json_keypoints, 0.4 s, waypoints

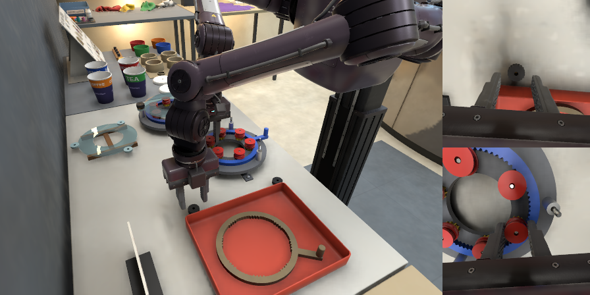R 452 -30 57, 0 0 -100, 100 0 0, 31. L 579 165 46, 0 0 -100, -100 -1 0, 43. Base. Camera 714 591 519, -35 -73 -59, -90 43 1
{"right": {"points": [452.1, -30.0, 177.2, 426.6, -30.4, 57.2, 477.3, -30.2, 57.1]}, "left": {"points": [578.5, 165.2, 166.1, 547.2, 164.9, 46.1, 609.9, 165.3, 46.1]}, "base": [0.0, 0.0, 0.000]}

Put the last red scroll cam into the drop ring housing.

{"right": {"points": [452.4, -29.6, 175.2, 417.7, -30.5, 55.3, 486.2, -30.0, 55.0]}, "left": {"points": [579.1, 165.8, 165.9, 547.5, 165.1, 46.0, 610.3, 165.7, 45.9]}, "base": [-0.2, 0.0, 0.000]}
